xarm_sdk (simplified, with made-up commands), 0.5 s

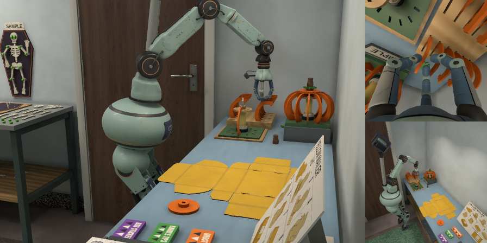R 509 192 937, 0 -3 -100, 16 99 -3, 21, tips 0 -19 147, 16 10 146, -15 9 146. Base. Camera 447 -1857 1307, -16 96 -24, 99 17 -1
arm.set_servo_cartesian([508.9, 192.4, 937.1, -178.5, 0.3, 170.8])
arm.set_gripper_position(124)
arm.move_thumb(0.0, -18.9, 146.6)
arm.move_index(15.8, 9.6, 146.1)
arm.move_middle(-15.2, 9.2, 146.2)
base.move(0.0, 0.0, 0.0)

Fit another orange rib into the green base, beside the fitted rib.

arm.set_servo_cartesian([509.9, 192.8, 914.6, -178.5, 0.4, 170.8])
arm.set_gripper_position(123)
arm.move_thumb(0.0, -19.5, 145.9)
arm.move_index(16.0, 9.6, 146.1)
arm.move_middle(-15.2, 9.7, 146.1)
base.move(-0.1, -0.1, 0.0)
